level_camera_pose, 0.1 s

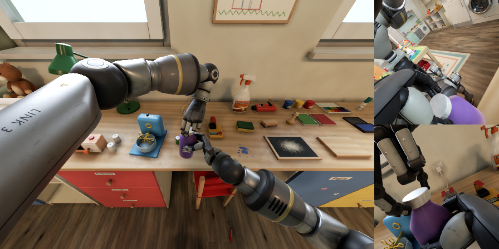R 1 395 331, -88 34 33, 35 0 94, 50, tips 12 9 105, 17 72 105, 4 72 105, -10 72 102, -23 73 92. L 5 329 335, -9 100 -2, 38 5 92, 46, tips 13 -10 105, 20 -68 106, 5 -68 105, -8 -34 56, -17 -32 50. Camera 552, 0 67 74, 100 0 0
R500599333412534533535500594050t500500500i500500500m500500500r500500500l500500500 L501582334491600498538505592046t500500500i500500500m500500500r500500500l500500500

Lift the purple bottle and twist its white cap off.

R500599333412534533535500594036t504532492i500481498m500491499r499495499 L501583334491600498538505592040t500496500i500503500m500502500r500500499
